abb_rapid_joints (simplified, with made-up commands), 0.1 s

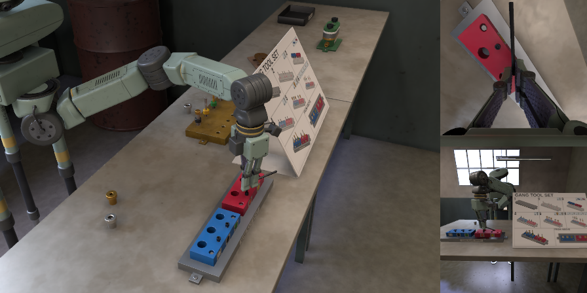R joints -38 112 90 67 69 98 -84, 832 28 91, 0 -1 -100, 81 -59 0, 4. Torso joints 571. Base. Camera 1118 -764 767, -34 75 -56, 91 41 -1
MoveAbsJ [-38.2,111.9,90.4,67.0,69.2,98.1,-84.4], v10, fine, tool0;
g_MoveTo 3.6;
Set_torso [571.4];
Set_base [0.0,0.0,0.0];

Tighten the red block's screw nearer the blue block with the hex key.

MoveAbsJ [-38.2,110.0,88.1,67.3,71.9,98.9,-54.6], v100, fine, tool0;
g_MoveTo 0.0;
Set_base [-0.1,0.0,0.0];
